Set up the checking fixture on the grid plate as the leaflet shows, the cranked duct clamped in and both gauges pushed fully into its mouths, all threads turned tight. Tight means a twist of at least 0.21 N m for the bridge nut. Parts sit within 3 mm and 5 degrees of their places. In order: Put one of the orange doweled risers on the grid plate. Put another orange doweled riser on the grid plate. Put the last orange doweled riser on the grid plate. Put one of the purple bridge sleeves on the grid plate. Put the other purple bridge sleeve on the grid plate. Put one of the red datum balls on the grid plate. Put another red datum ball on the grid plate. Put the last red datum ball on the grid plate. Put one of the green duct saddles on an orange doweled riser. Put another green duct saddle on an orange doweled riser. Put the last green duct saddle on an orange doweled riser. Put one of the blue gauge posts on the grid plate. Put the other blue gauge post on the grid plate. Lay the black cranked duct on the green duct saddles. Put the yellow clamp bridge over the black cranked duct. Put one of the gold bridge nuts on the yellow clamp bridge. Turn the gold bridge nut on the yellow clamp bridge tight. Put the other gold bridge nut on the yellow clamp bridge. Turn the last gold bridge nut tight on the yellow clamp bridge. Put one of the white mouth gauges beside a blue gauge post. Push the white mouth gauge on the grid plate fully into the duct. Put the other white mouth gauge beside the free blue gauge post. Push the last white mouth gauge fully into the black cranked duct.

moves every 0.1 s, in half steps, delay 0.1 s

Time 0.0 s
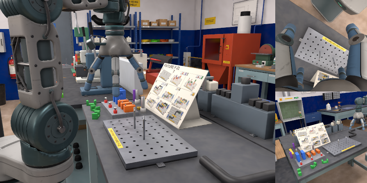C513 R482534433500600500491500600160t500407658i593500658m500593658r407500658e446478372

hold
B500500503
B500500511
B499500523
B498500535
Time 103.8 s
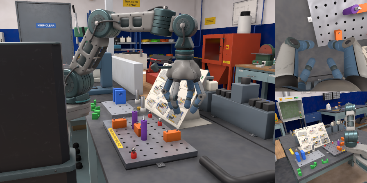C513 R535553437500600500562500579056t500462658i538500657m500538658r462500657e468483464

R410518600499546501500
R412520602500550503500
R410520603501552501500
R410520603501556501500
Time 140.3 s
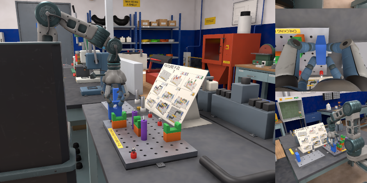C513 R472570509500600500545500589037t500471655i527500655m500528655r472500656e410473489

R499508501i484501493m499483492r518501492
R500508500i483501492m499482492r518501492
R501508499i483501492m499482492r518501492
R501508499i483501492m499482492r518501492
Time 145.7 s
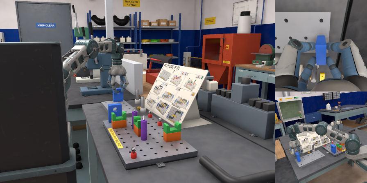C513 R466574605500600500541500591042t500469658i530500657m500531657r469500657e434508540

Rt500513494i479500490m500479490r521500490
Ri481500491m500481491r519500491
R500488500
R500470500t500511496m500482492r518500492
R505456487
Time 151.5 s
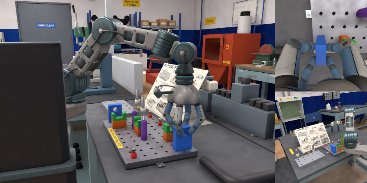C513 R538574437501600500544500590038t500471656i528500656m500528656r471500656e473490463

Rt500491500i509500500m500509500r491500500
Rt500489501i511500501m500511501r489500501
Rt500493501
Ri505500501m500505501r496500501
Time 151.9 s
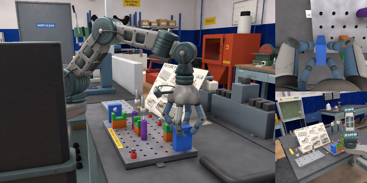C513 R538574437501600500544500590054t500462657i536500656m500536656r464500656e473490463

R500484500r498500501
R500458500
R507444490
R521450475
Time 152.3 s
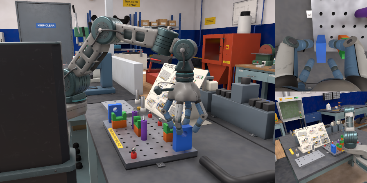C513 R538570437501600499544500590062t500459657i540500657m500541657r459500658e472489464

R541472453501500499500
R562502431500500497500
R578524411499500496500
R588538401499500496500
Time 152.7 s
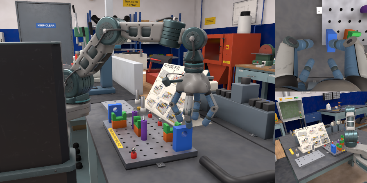C513 R546563428502600499544500590062t500459657i540500657m500541657r459500658e480492457

R588544398499500496500
R588546398499500493500
R582544407
R569542422
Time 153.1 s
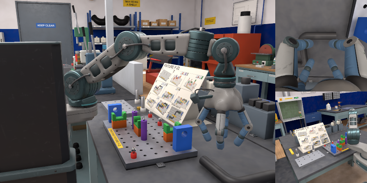C513 R565572407504600499544500590062t500459657i540500657m500541657r459500658e497505439

R550542442499500496500
R529540467
R515528486
R507512496
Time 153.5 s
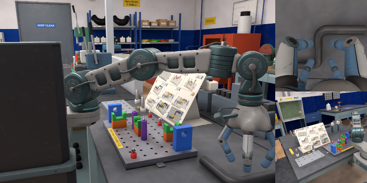C513 R576581394505600498544499590062t500459657i540500657m500541657r459500658e506517426

hold
R500500500
hold
R500502500
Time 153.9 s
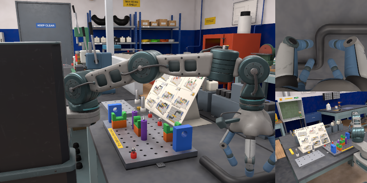C513 R577582394506600498544499590062t500459657i540500657m500541657r459500658e507518425

R503514497499500496500
R506528495499500493500
R507538496e497518503
R504542496e503524500
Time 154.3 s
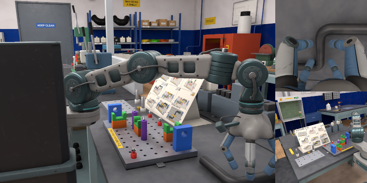C513 R577585393509600498544498590062t500459657i540500657m500541657r459500658e506518425

R503538497e501522501
R501528499
R500516500
hold
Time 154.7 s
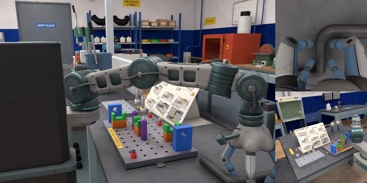C513 R578593393509600498544498590062t500459657i540500657m500541657r459500658e507523425

hold
Rt500505500i495500500m500494500r507500499
R500500500t500501500i499500500m500498500r503500499
Rt500504499i494500499m500493498r508500498
Rt500504500i496500500m500496500r504500500
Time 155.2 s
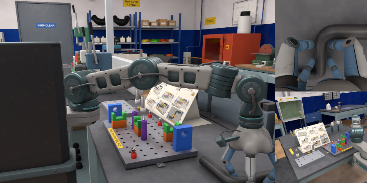C513 R578594393509600498544498590056t500462657i538500657m500538657r463500657e507523425

Rm500496500
Rt500503501i497500501m500497501r499500501
Rt500504500i496500500m500502500r498500500
Rt500502499i496500499m500496499r505500499
Rt500505498i491500497m500490497r510500497
Rt500508497i487500495m500485495r515500495
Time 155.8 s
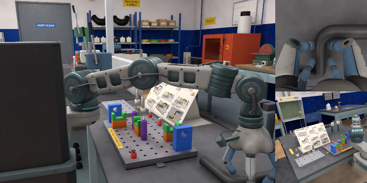C513 R578594393509600498544498590049t500466657i534500657m500534657r465500657e507523425

Rt500508497m500487496r513500496
Rm500489496r512500496
hold
Rm500489496
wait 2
R499474501
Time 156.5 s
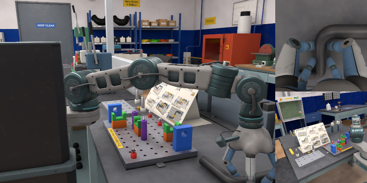C513 R578594393509600498544498590046t500468657i532500657m500533657r467500657e507523425

R496448504
R491428508
R485422514
R479422522
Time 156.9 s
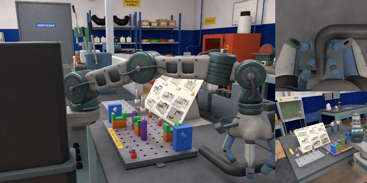C513 R577583394510600497544498590046t500468657i532500657m500533657r467500657e506518426

R471428530
R459436541
R450442549
R443452556
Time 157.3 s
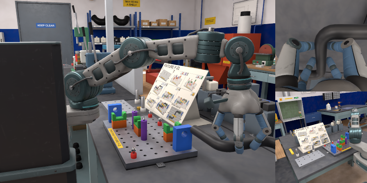C513 R570568401510599497544498590046t500468657i532500657m500533657r467500657e500508432

R438462560
R434472567
R428478573i488499496m501489496r511499496
R419486581i488499496m501489496r511499496e419460578
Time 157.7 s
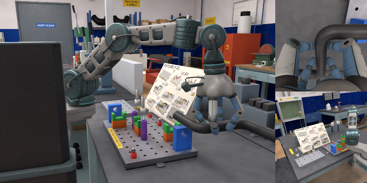C513 R557561414510599498544498590046t500468657i532500657m500533657r467500657e487496446

R414492586i488499496m501489496r511499496
R409496593i488499496m501489496r511498496
R408498594i488498496m501489496r511498496
R406500596i488498496m502489496r511498496
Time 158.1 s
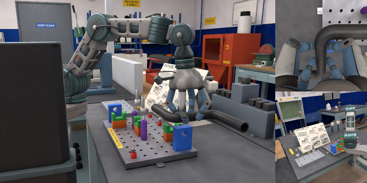C513 R538559432510599498544498590046t500468657i532500657m500533657r467500657e469487462

R405500594i488498496m502489496r511498496
R406500596i488498496m502489496r511498496
R406502596i488498496m502489496r511498496
R411506592i488498495m502489496r511498496
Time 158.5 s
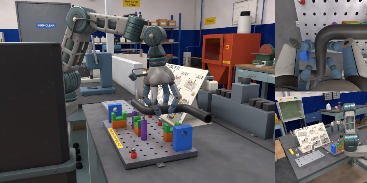C513 R519560453510599497544498590046t500468657i532500657m500533657r467500657e448479475

R416510583i488498495m502489496r511498496
R433524568i488498495m502489496r511498496
R450536549i488498496m502489496r511498496
R474540527i488498496m502489496r511498496
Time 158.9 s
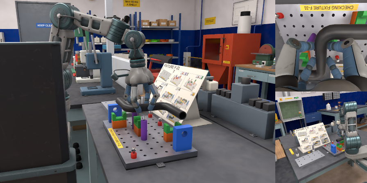C513 R502564469510599497544498590046t500468656i532500656m500533657r467500657e430475483

R491536511i488498496m502489496r511498496
R497522503i488498496m502489496r511498496
Ri488498496m502489496r511498496
Ri488498496m502489496r511498496
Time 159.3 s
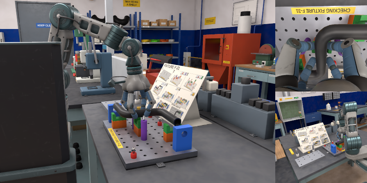C513 R500570471509600498544498590046t500468656i532500657m500533657r467500657e428476484

Ri488498496m502489496r511498496
Ri488498495m502489496r511498496
R501500499i488498495m502489496r511498496
R503504500499500499500i488498495m502489496r511498496
R501506501i488498496m502489496r511498496
R500508503i488498496m502489496r511498496
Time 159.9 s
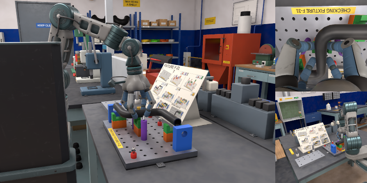C513 R500570471510599497544498590046t500468656i532500656m500533657r467500657e429476484

R500510500i488498496m502489496r511498496
R500512500i488498495m502489496r511498496
R500510500i488498495m502489496r511497496
R500510500i488498495m502489496r511497496
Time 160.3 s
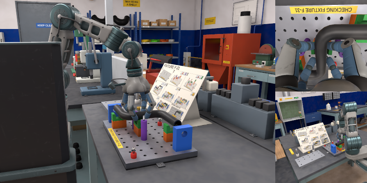C513 R500572471510599497544498590046t500468656i532500656m500533657r467500657e429476484

R500510500i488497495m502489496r511497496
R500512500i488497496m502490496r511497496
R500510500i488497496m502490496r511497496
R500510500i488497495m502490496r511497496
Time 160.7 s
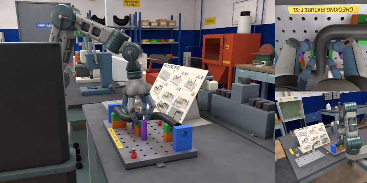C513 R500575471510599497544498590046t500468656i532500656m500533657r467500657e430476483

R500508500i488497496m502490497r511497497
Ri488497496m502490497r511497497
Ri488497496m502490497r511497497
Ri487497495m503490496r511497496
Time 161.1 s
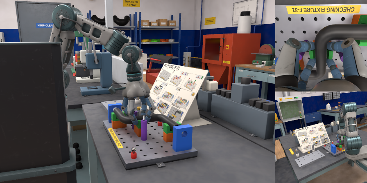C513 R500576471510599497544498590046t500468656i532500656m500533657r467500657e431477483

Ri487497495m503490496r510497496
Rt500505498i490498497m502492497r508498497
Rt500502499i497499499m501497499r503499499
Rt500499500i501500500m500501500r499500500
Rt500497500i503500500m500503500r497500500
Rt500495500i505500500m500505500r495500500
Rt500488500i512500500m500512500r488500500
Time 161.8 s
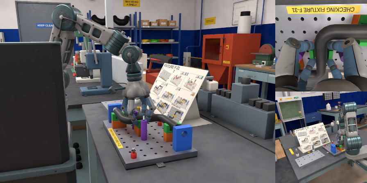C513 R500576471510599497544498590049t500466657i534500657m500534657r466500657e431477483

Rt500489501i512500501
Rt500493501i507500501m500507501r493500501
hold
hold
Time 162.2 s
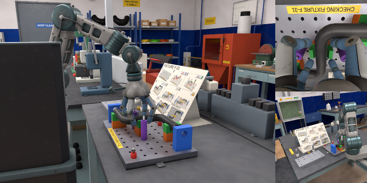C513 R500576471510599497544498590071t500455657i544500657m500545657r455500657e431477483

R499498499t500501500i502500501
R500476500
R497450503
R494432517501500504500i501500500
R489428535503500509500i500500499
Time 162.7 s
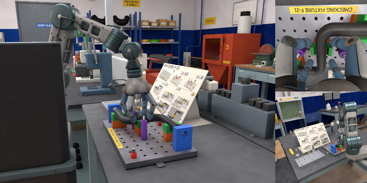C513 R500571471510599497544498590071t500455657i545500658m500545658r454500658e429476484

R484442553502500511500
R477460563504500513500
R478480556504500510500
R484494539503500506500r500500499
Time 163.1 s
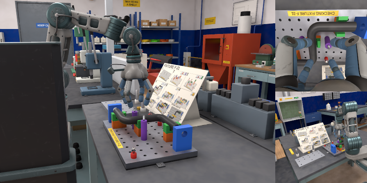C513 R496559481503600499544500590071t500455657i545500657m500545658r455500658e425475486

R494500520
R498502507
hold
R500500500
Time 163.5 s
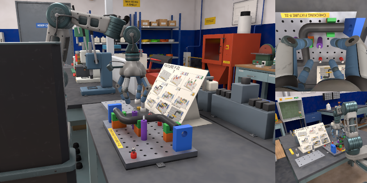C513 R494558487501600500544500590071t500455657i545500657m500545658r455500657e424475487

hold
B502500499
B510500497
B521500493
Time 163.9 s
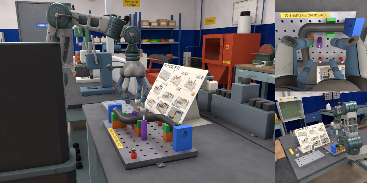C513 R494558487500600500545500590071t500455657i545500657m500545658r455500657e424475487

B532500488
R500500503499500501500 B542499485
B550499482
B556499481
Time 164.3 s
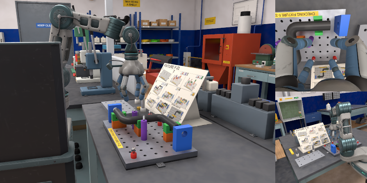C513 R492558499500600500548500588071t500455657i545500657m500545658r455500657e422475500

B561499481
B564499479
B565499479
B564498479
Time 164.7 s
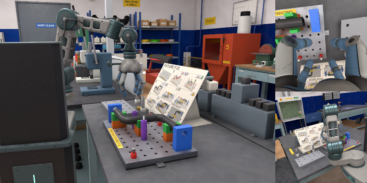C513 R489558521500600500553500585071t500455657i545500657m500545658r455500657e420475525

B561499480
B556499483
B550499485
B542499486
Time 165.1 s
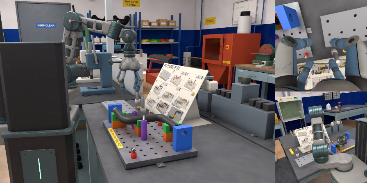C513 R488558542500600499558501581071t500455657i545500657m500545658r455500657e419475550

B532499490
R500500497 B522500494
B511500498
hold
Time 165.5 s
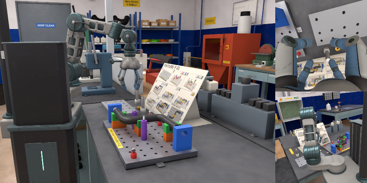C513 R488558552500600499560501580071t500455657i545500657m500545658r455500657e420475564

hold
hold
hold
E497501
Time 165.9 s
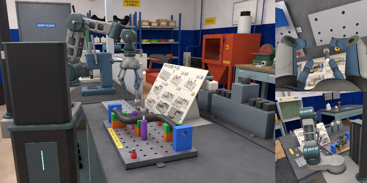C513 R488558552500600500560500580071t500455657i545500657m500545658r455500657e420475565

E479507
E453516
E432523
E430524
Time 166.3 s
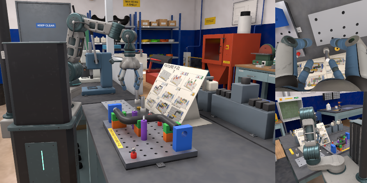C513 R488558552500600500560500580071t500455657i545500657m500545658r455500657e420475565

E450517
hold
hold
hold
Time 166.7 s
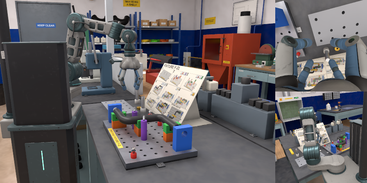C513 R488558552500600500560500580071t500455657i545500657m500545658r455500657e420475565

hold
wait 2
R504490520t500505500i496500500m500494499r504500500
R509482545500498500500
R518490579501496498500t500505500m500494500
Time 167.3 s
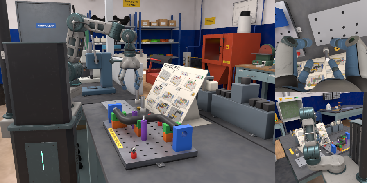C513 R488557553500600500560500580069t500456657i545500657m500545658r455500657e419475565

R524506606503494499500t500504500i496500500m500495500r504500500
R528516626504492495500t500503500i496500500r504500500
R530520633505492491500i496500500r504500500
R530520635508490488500t500502500m500497500
